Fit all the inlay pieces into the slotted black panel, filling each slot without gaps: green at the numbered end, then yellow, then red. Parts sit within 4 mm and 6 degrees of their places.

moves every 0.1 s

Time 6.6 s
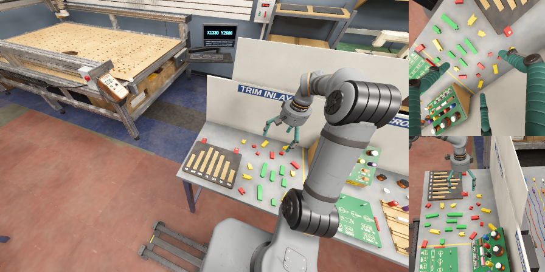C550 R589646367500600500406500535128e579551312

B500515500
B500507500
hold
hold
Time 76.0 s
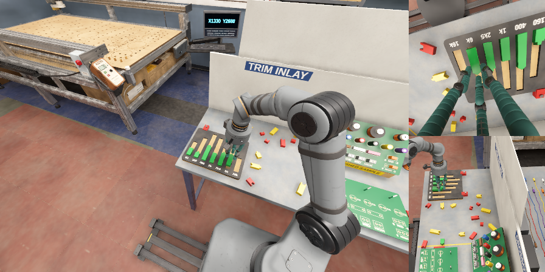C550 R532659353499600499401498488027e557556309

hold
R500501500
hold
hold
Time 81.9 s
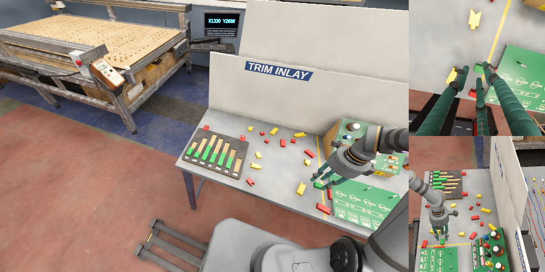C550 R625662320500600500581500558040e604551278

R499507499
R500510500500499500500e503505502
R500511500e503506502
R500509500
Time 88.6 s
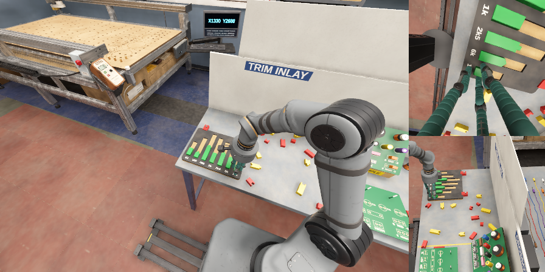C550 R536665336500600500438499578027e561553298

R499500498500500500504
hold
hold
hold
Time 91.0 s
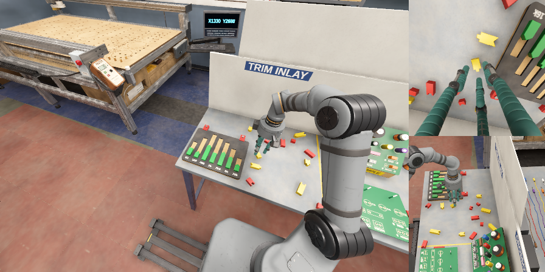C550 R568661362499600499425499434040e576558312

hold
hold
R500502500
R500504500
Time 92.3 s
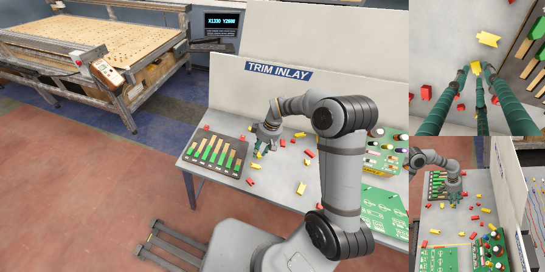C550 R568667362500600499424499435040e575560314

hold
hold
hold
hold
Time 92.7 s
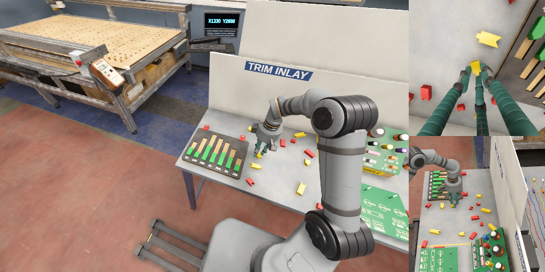C550 R568667362500600499424499435027e575560314

hold
R500499500
R500497500
R500494500
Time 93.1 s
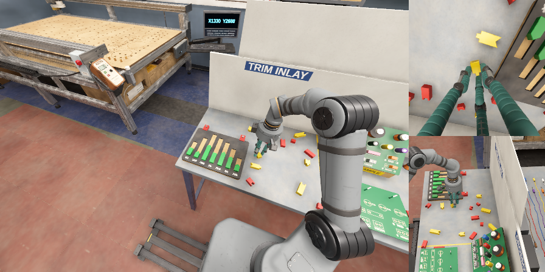C550 R568666362500600499424499435027e575560313

R500488500
R500484500
R500487500
R500492500
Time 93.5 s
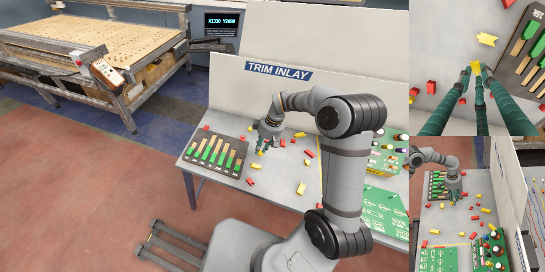C550 R568661362500600500424499435027e576557311

hold
R500499500
hold
hold
R495498501500501500500
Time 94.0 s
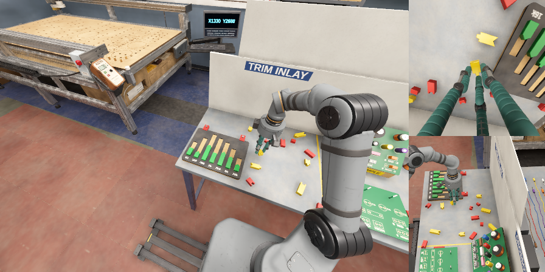C550 R568660362500600499424499435027e575557311

R489496502500502500500
R476493504500505500500
R463492506500507500500
R453495507500508500500
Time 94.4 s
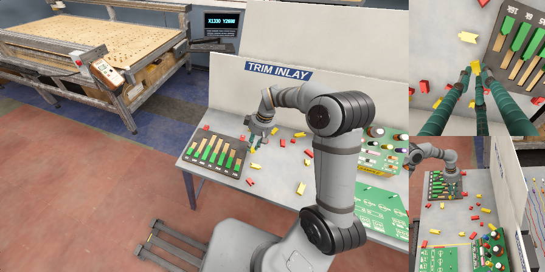C550 R555657364499600500419499441027e570557312

R449498508500510500500e473507510
R448499509500510500500
R448500508500510500500
R447500508500510501500
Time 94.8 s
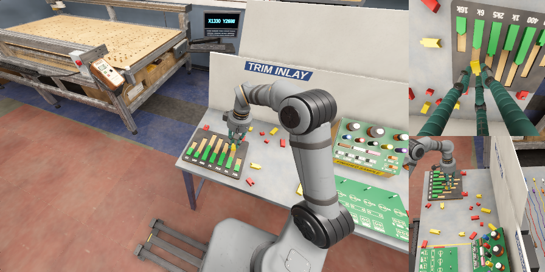C550 R532657367500600499411499455027e557560318

R447500509500509501500
R448500509500509500500
R449500508500510500500
R448500508500510501500
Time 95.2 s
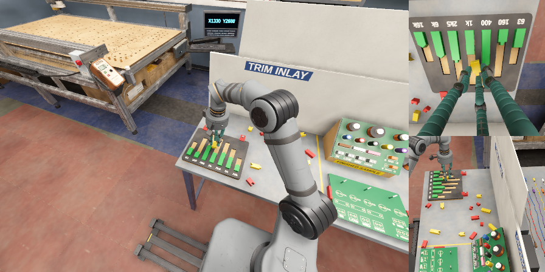C550 R509657371500600498405499469027e542564324

R449500508501509501500
R452500508501509500500
R456500507500508500500
R466502505500506501500
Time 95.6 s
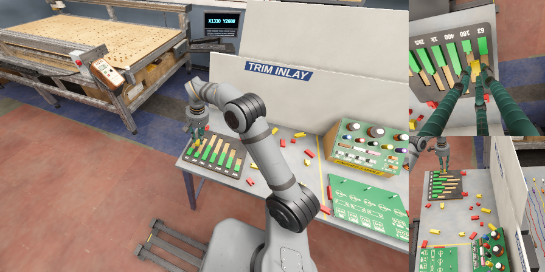C550 R489657374500600498402499481027e526570329

R478505503501504501500
R489505502
R496506501500501500500
R499505501
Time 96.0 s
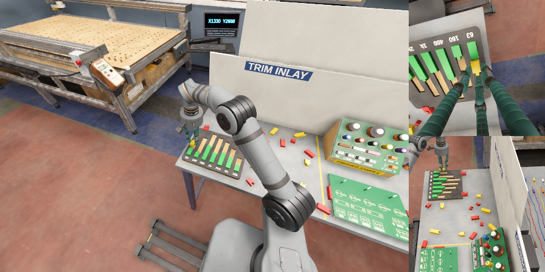C550 R484659375499600498401499484027e521573330

R500503501501500501500
hold
hold
hold
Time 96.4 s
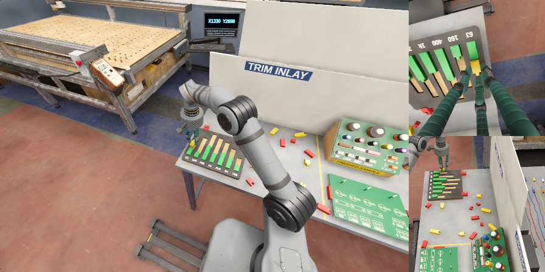C550 R484660375498600499401498484027e521573330

hold
hold
R500501500
R500504500499501500500
R500506500
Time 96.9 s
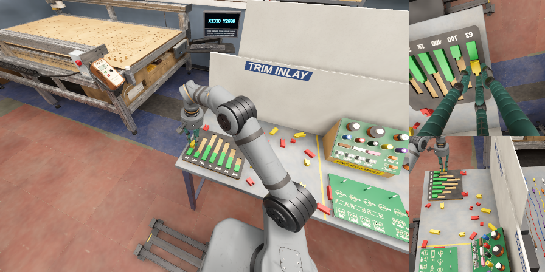C550 R484661375499600499401498485027e521574331

R500507500500500500500
R500508500
R500508500
R500507500
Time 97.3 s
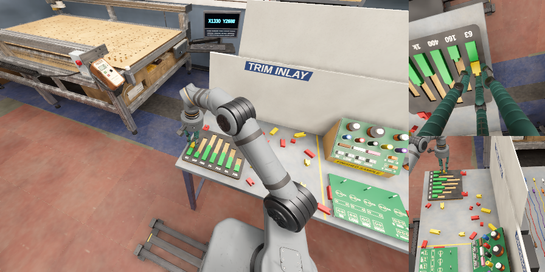C550 R484664375499600499401498485027e521575331

R500504499
R499502499
R499501499
R499500499
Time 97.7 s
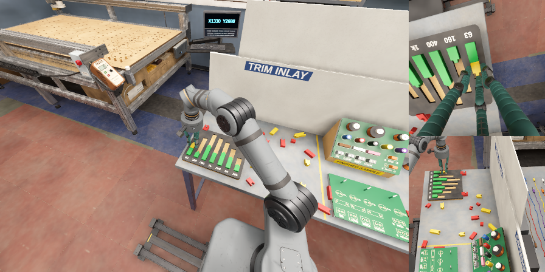C550 R484665375499600499401498485027e521576331

hold
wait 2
R500500499500500500505
hold
hold
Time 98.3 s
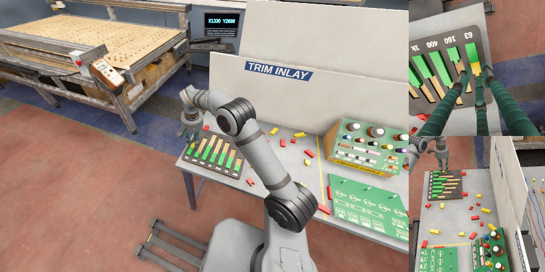C550 R484665374499600499401498485032e521576331

hold
hold
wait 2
R500496500
R500491500
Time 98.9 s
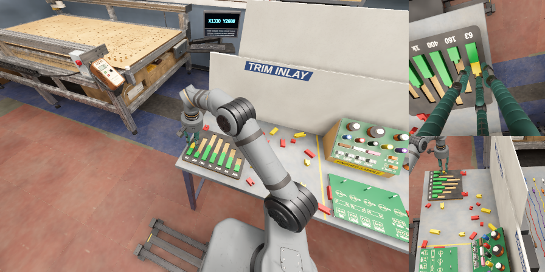C550 R484665374499600499401498485032e521575331

R501486500
R503484499500502500500
R512488495500507500500e511493495
R523494490500512499508e519491491
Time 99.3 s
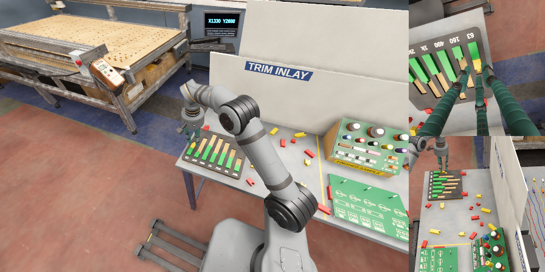C550 R486659373499600499401498490032e524572329

R536498486500518500500
R544499482499523500500
R549500480499526500500
R549500480499526500500
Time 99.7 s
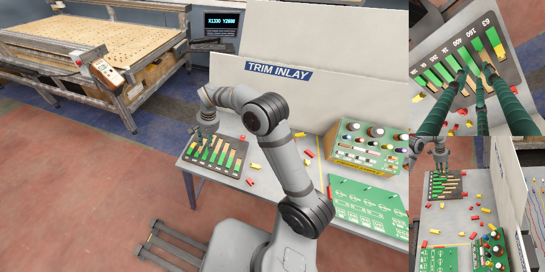C550 R504658366499600500403499522040e538565321

R549500480499526499500
R549500480499526499500
R548500480499526499500
R549500480499526499500
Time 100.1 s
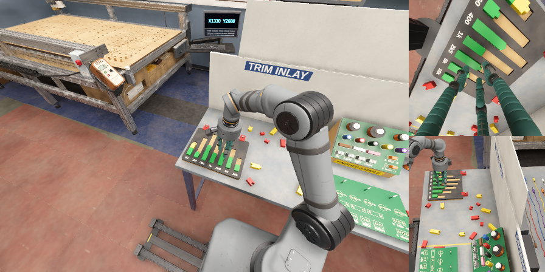C550 R526658358499600500419499559040e554558312

R549500480499526500500
R549500480500526500500
R549500480500526499500
R547500480499525499500
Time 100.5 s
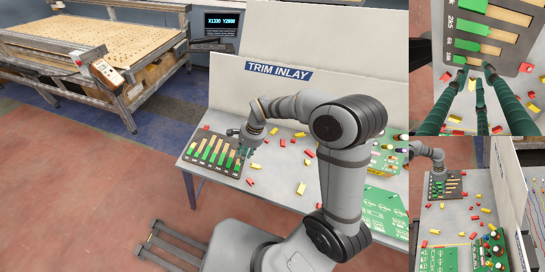C550 R548658349499600501449499586040e567553302

R542502482499522499500e523496482
R536504486499519500500e521500484
R525506490500513500500e513501492
R515506494500508499500
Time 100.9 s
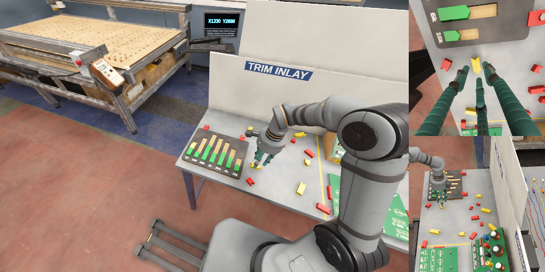C550 R563660343499600501475499597040e576552295

R507505497499504499500
hold
hold
hold
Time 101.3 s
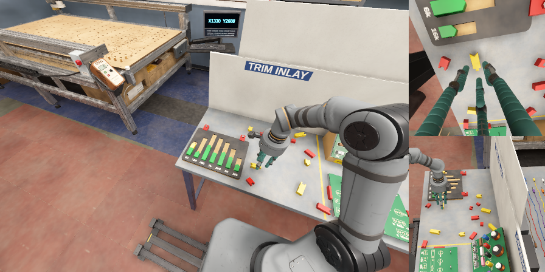C550 R565661341500600500479500598040e577552295

R500502500
R500504500500501500500
R500508500
R500511500500501500500
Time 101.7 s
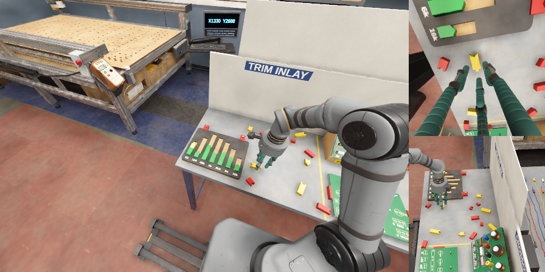C550 R565663341500600500480500598040e577552296

R500511500
R500509500
R500505499
R500502500
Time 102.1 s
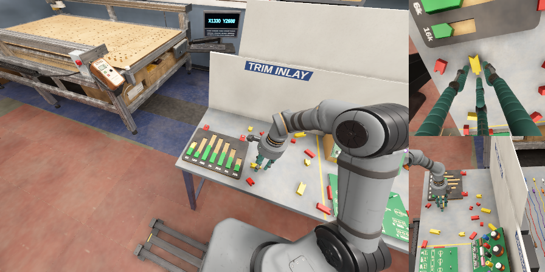C550 R565667341500600500480500598040e576554298

hold
hold
R500500500501500500484
hold
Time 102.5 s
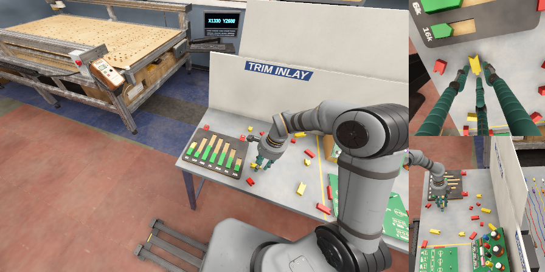C550 R565667341500600501480499598037e576554298

hold
hold
hold
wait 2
R500498500
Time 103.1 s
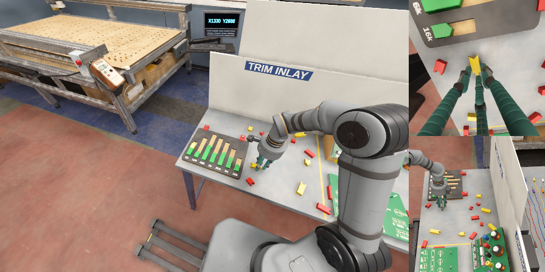C550 R565667341500600501480499598027e576554298

R500494500
R500488500
R500484500
R500487500
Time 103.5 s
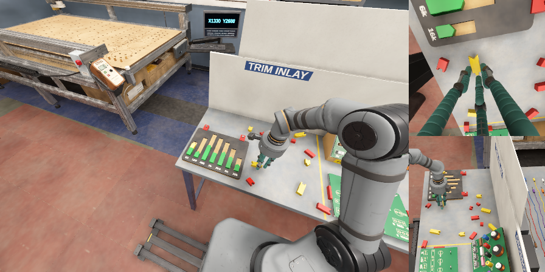C550 R566662341500600501480499598027e577552295

R500492500
hold
R500499500
hold
hold
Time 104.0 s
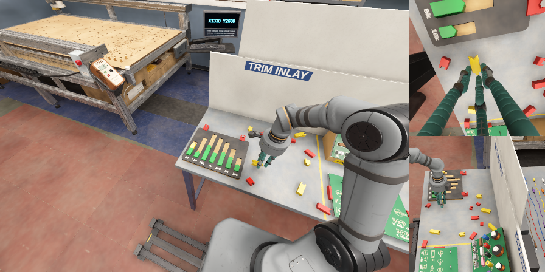C550 R566660341500600501480499598027e577551294

R497498502500498500500
R493497506500494500500
R484495513500486500500
R474493521500478500500
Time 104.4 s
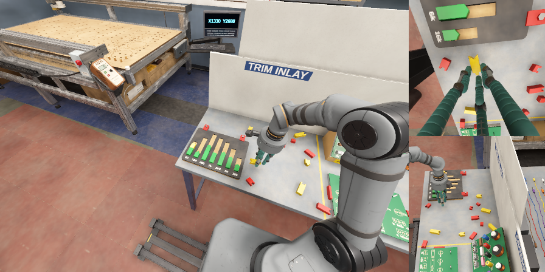C550 R562659344499600501470499595027e575552297

R465494527500472500500
R460497531500468500500
R458499533500467500500
R457500532500466500500
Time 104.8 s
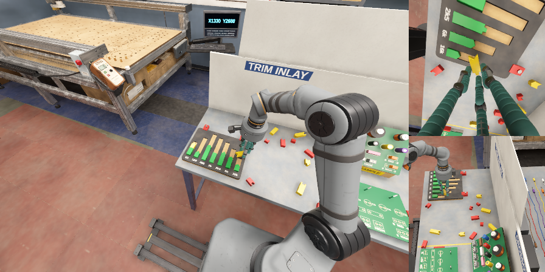C550 R545657357499600499430500571027e565556309

R456500532501466501500
R456500532501466501500
R456500530501467501500
R457500529501468500500
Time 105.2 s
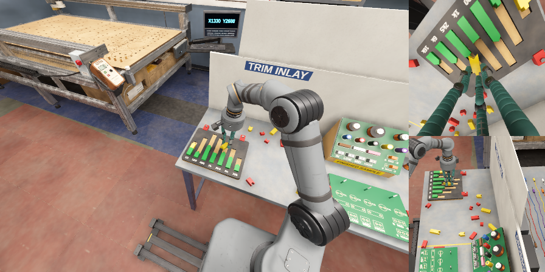C550 R526657371499600498404499527027e551563322

R461500526501471500500
R467501521501475501500
R476503515501482501500
R485504510501489500500
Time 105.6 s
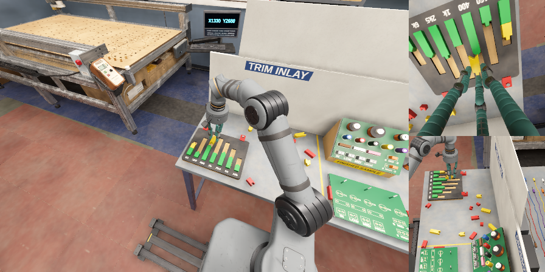C550 R511658380499600498401499490027e539570331

R493505505501495500500
R498506502
R500504500
hold
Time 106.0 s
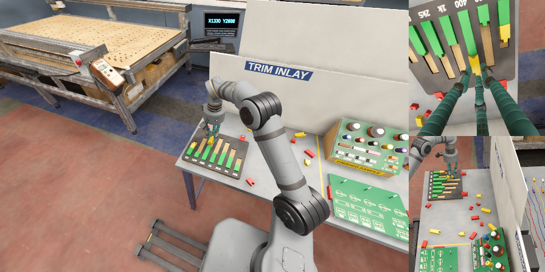C550 R509660382499600499401499485027e537571332

hold
hold
R501501500500499500500
R501502500
R500504500500499501500
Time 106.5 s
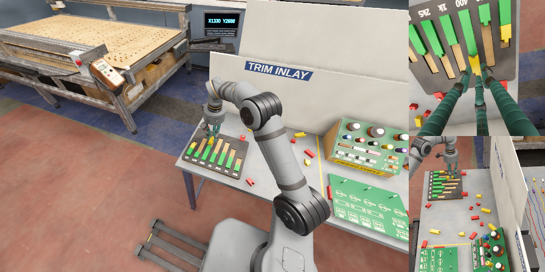C550 R509660382499600499401499485027e537571332

R500505500
R500507499
R499509499
R499508500
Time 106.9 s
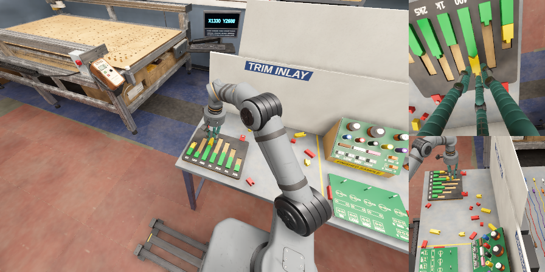C550 R509663381498600499401498484027e538572332

R500507500
hold
R500502499
hold
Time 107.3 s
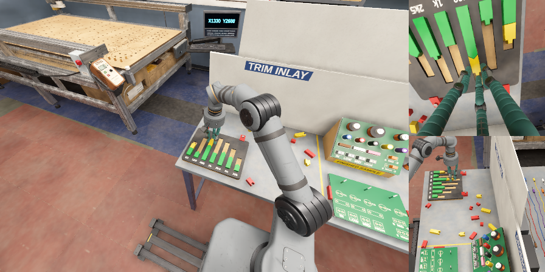C550 R509665381498600499401498484027e538573333

R499501498
hold
hold
R500501499500500500505
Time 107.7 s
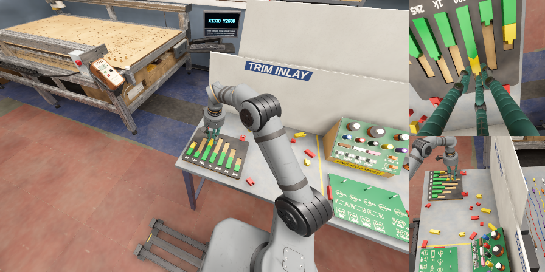C550 R509665381498600499401498484027e538573332

hold
hold
hold
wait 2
R500496500
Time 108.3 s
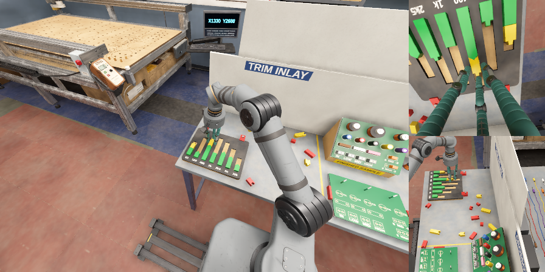C550 R509665381499600499401498484032e538573332

R500490500
R501484500500501500500
R503483498500504500500
R512488491499513499500e511493491
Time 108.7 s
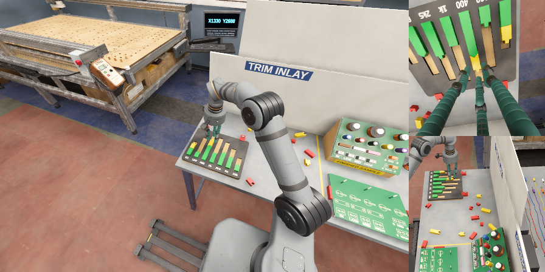C550 R510659380498600500401498487032e539570331

R523495483499524499508
R534498475500535500500
R540499469500542500500
R543500467499546500500
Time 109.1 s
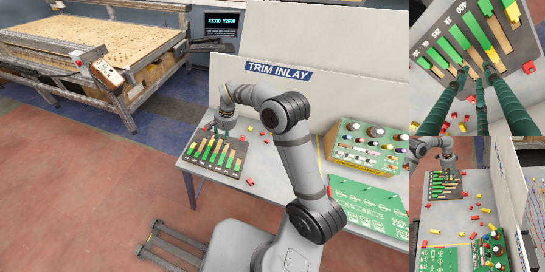C550 R523658370499600500406499535040e550564321

R544500467499547500500
R544500467499547499500
R544500467498547499500
R543500467499547500500
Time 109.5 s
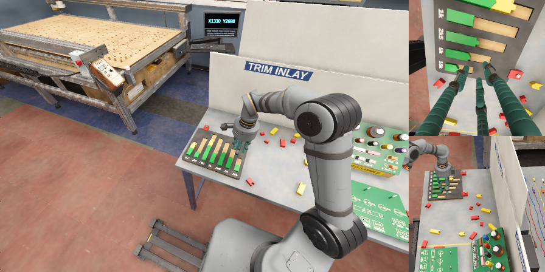C550 R543658356499600500453500588040e564556308

R543500467499547500500
R544500467499547499500
R544500468499547499500
R543500468499546500500e525494469
